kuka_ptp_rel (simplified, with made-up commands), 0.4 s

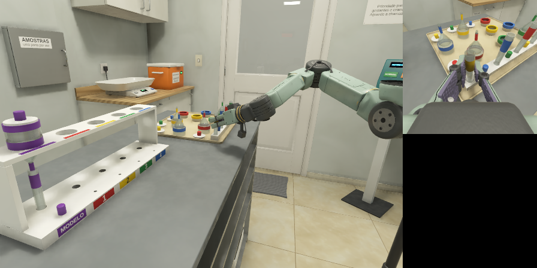R joints 42 107 -98 127 -145 90 -72, 804 71 80, 88 -24 -41, -27 -96 0, 16. Torso joints 618. Base. Camera 301 870 343, 56 -77 -32, -81 -59 2

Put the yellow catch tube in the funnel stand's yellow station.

PTP_REL {A1 0.76, A2 2.15, A3 4.98, A4 -0.31, A5 3.85, A6 -0.49, A7 -3.27}
GRIP(9.1)
